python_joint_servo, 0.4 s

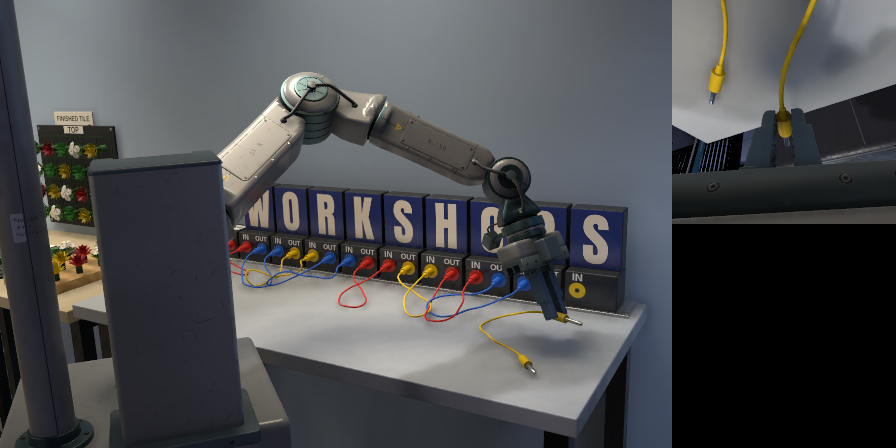R joints 48 57 -58 90 28 46 56, 25 -598 954, -43 -15 -89, 33 -94 0, 12. Torso joints 543. Base. Camera -927 18 1371, 94 -26 -23, -28 -96 -5
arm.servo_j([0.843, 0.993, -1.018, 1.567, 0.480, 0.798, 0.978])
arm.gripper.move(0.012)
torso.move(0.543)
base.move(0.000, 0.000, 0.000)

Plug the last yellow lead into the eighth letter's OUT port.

arm.servo_j([0.943, 0.770, -0.710, 1.726, 0.413, 0.419, 0.373])
arm.gripper.move(0.000)
